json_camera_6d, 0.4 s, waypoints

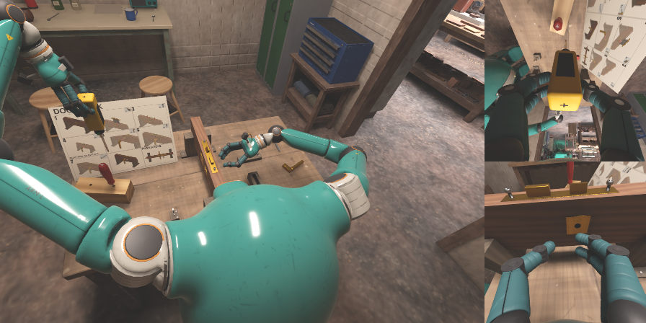R -71 -7 949, -89 45 5, -33 -73 60, 30, tips 0 -24 145, 12 23 147, -12 23 146. L -440 -159 659, 20 58 79, -27 -74 61, 36, tips 0 26 145, 12 -27 146, -12 -27 146. Base. Camera 856, 11 -65 -75
{"right": {"position": [-0.071, -0.007, 0.949], "rotation": [-0.304, -0.518, -0.800, -0.331, -0.729, 0.598], "gripper": 0.030, "thumb": [0.000, -0.024, 0.145], "index": [0.012, 0.023, 0.147], "middle": [-0.012, 0.023, 0.146]}, "left": {"position": [-0.440, -0.159, 0.659], "rotation": [-0.940, 0.341, -0.009, -0.275, -0.742, 0.612], "gripper": 0.036, "thumb": [0.000, 0.026, 0.145], "index": [0.012, -0.027, 0.146], "middle": [-0.012, -0.027, 0.146]}, "base": [0.000, 0.000, 0.000]}

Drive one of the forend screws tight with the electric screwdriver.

{"right": {"position": [-0.070, -0.007, 0.948], "rotation": [-0.304, -0.517, -0.800, -0.331, -0.730, 0.598], "gripper": 0.030, "thumb": [0.000, -0.024, 0.145], "index": [0.012, 0.023, 0.147], "middle": [-0.012, 0.023, 0.147]}, "left": {"position": [-0.293, -0.191, 0.706], "rotation": [-0.870, 0.479, -0.117, -0.459, -0.700, 0.548], "gripper": 0.021, "thumb": [0.000, 0.002, 0.136], "index": [0.012, -0.008, 0.141], "middle": [-0.012, -0.008, 0.141]}, "base": [0.000, 0.000, 0.000]}
